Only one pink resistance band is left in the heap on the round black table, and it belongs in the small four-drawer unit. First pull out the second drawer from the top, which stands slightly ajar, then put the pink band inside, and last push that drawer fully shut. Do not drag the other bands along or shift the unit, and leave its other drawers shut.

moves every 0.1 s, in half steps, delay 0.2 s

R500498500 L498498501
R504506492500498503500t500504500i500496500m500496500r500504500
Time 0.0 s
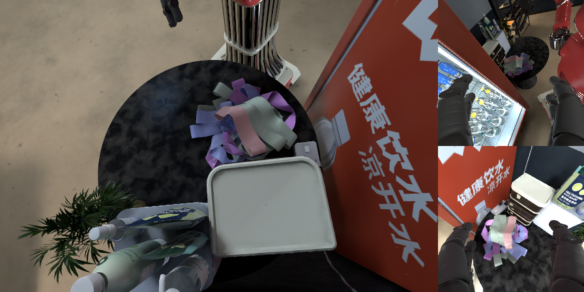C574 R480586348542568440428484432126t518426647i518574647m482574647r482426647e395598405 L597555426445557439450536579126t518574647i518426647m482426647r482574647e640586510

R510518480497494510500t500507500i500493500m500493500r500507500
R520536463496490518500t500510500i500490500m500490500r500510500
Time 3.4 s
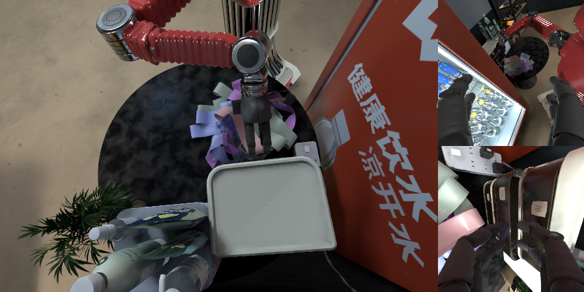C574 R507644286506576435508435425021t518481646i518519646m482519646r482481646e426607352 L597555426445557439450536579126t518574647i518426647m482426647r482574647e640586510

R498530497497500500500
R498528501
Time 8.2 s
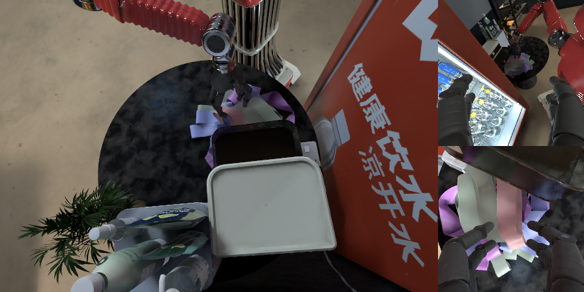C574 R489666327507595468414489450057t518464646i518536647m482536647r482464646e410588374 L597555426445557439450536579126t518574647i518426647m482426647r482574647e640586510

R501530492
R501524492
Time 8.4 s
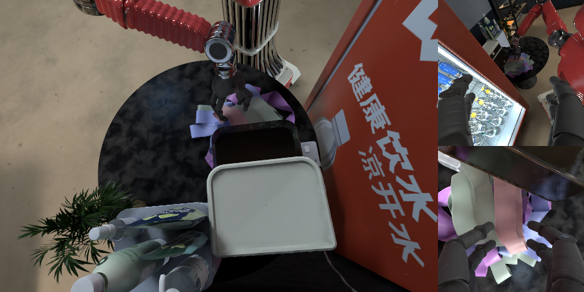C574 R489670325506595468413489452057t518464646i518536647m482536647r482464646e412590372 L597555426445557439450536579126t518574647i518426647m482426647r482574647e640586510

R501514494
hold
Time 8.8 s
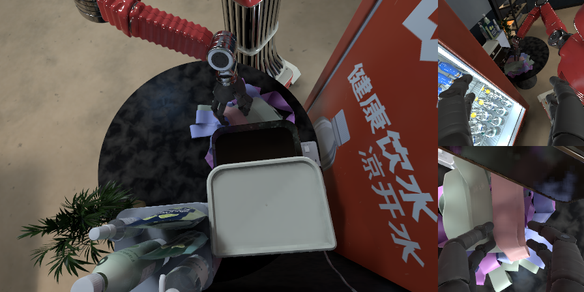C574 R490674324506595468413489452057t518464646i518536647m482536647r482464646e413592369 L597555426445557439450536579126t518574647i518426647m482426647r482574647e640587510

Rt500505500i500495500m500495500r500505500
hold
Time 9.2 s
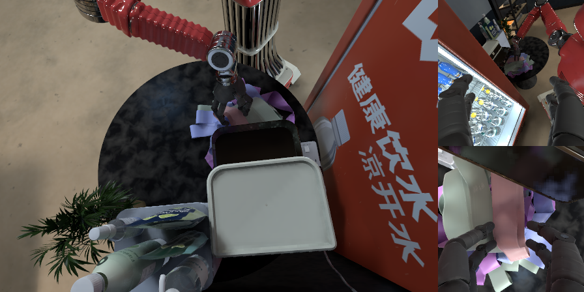C574 R489674324506595468413489452051t518466646i518534647m482533647r482466646e413592369 L597555426445557439450536579126t518574647i518426647m482426647r482574647e640587510

Rt500505500i500495500m500495500r500505500
Rt500505500i500495500m500495500r500505500
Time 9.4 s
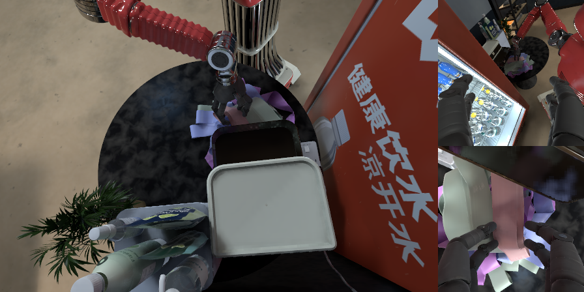C574 R489674324506595468413489452046t518469646i518531647m482531647r482469646e413592369 L597555426445557439450536579126t518574647i518426647m482426647r482574647e640587510

Rt500504500i500495500m500495500r500505500
Rt500504500i500495500m500495500r500505500
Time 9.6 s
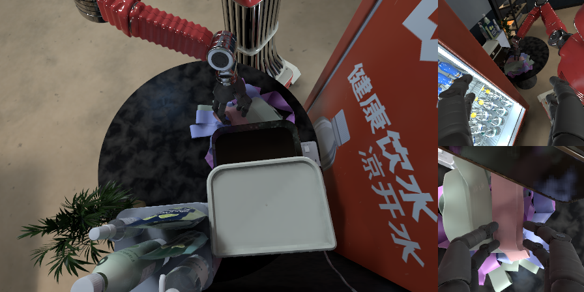C574 R489674324506595468413489452040t518472646i518528647m482528647r482472646e413592369 L597555426445557439450536579126t518574647i518426647m482426647r482574647e640587510

Rt500504500i500495500m500495500r500505500
Rt500504500i500495500m500495500r500505500
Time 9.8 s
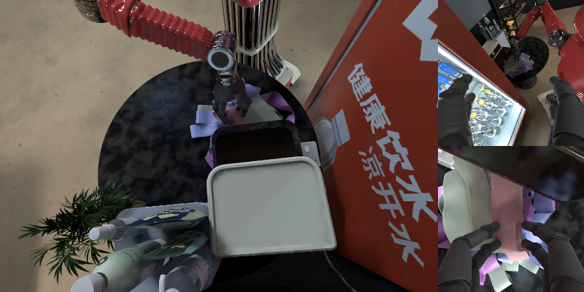C574 R489674324506595468413489452034t518475646i518525647m482525647r482475646e413592369 L597555426445557439450536579126t518574647i518426647m482426647r482574647e640587510

Rt500504500i500495500m500495500r500505500
Rt500504500i500495500m500495500r500505500
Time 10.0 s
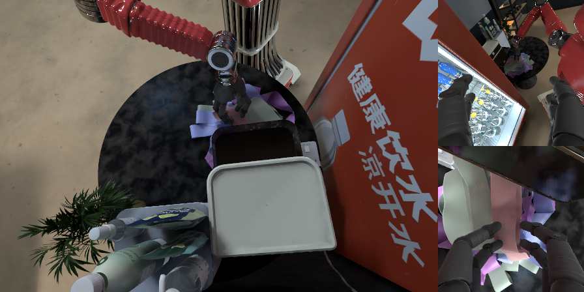C574 R489674324506595468413489452029t518477646i518523647m482523647r482478646e413592369 L597555426445557439450536579126t518574647i518426647m482426647r482574647e640587510

Rt500504500i500495500m500495500r500505500
Rt500504500i500495500m500495500r500505500
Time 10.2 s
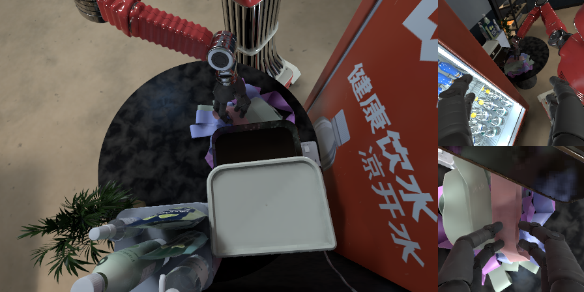C574 R489674324506595468413489452024t518480646i518520647m482520647r482480647e413592369 L597555426445557439450536579126t518574647i518426647m482426647r482574647e640587510

Rt500504500i500495500m500494500r500505500
Rt500504501i500495500m500494500r500505500
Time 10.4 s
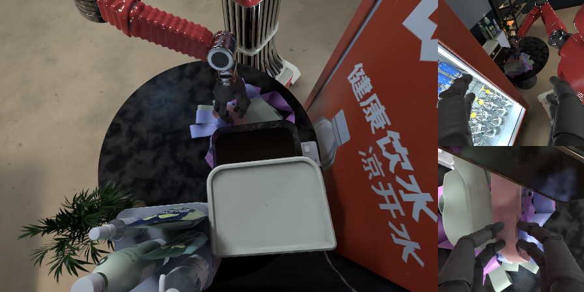C574 R489674324506595468413489452018t518482646i518517647m482518647r482483647e413592369 L597555426445557439450536579126t518574647i518426647m482426647r482574647e640587510

Rt500504501i500495500m500494500r500505500
Rt500505500i500495500m500493499r500506500
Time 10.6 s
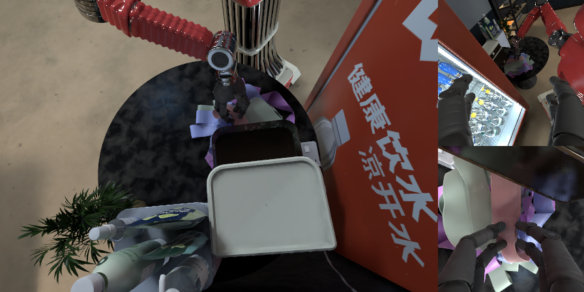C574 R489674324506595468413489452013t518485646i518514647m482515647r482485647e413592369 L597555426445557439450536579126t518574647i518426647m482426647r482574647e640587510

Rt500506500i500494500m500493499r500506500
Rt500506500i500494500m500493499r500507499
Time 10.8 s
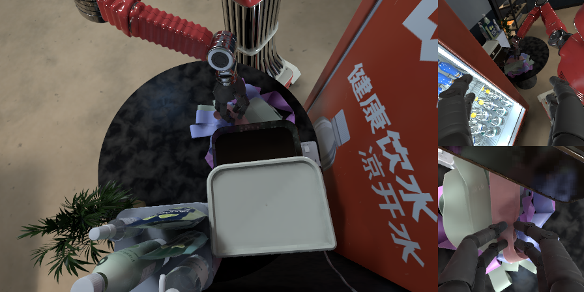C574 R489674324506595468413489452008t518487647i518512647m482513648r482487647e413592369 L597555426445557439450536579126t518574647i518426647m482426647r482574647e640587510

Rt500506500i500494500m500493499r500508499
Rt500506499i500493499m500492498
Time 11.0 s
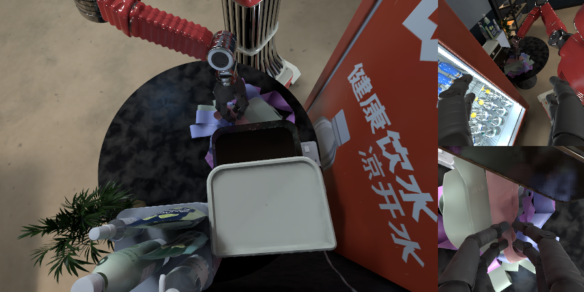C574 R489674324506595468413489452002t518491647i518509647m482511648r482489648e413592369 L597555426445557439450536579126t518574647i518426647m482426647r482574647e640587510

Rt500507499i500492498m500491498r500503498
Rt500508496i500488494m500486494r500513494
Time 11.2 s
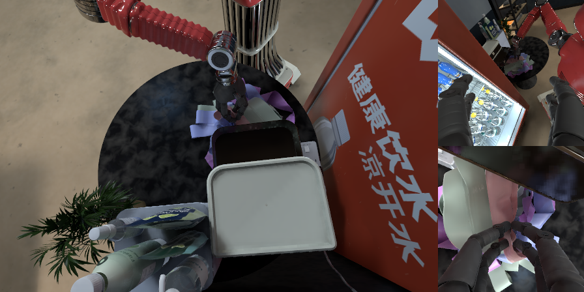C574 R489674324506595468413489452000t518494647i518507648m482511649r482490648e413592369 L597555426445557439450536579126t518574647i518426647m482426647r482574647e640587510

Rt500518490i500473485m500471484r500528485
Rt500527483i500461473m500461473r500540474
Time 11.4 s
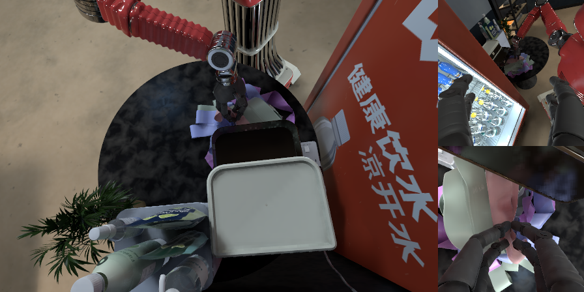C574 R489674324506595468413489452000t519495648i518507648m482509649r482489648e413592369 L597555426445557439450536579126t518574647i518426647m482426647r482574647e640587510

Rt500528482i500460471m500459470r500542471
hold
